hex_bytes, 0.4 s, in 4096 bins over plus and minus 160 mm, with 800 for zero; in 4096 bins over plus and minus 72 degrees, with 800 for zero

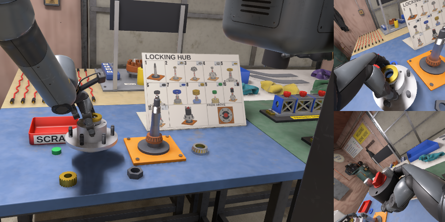R 377 159 1033, -95 26 -15, -16 1 99, 77, tips 10 1 123, 28 93 125, 6 95 124, -17 96 121. L -188 384 841, 32 94 9, 30 -1 -95, 75, tips 12 -1 124, 28 -92 125, 6 -93 125, -14 -43 56. Base. Camera 505, 3 36 93, 100 -8 0

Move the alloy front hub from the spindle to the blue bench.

8008008008008008005BD80080080080080080080080080080080080075C8069E78008008005F4800800800800800800800800800800800800800800800
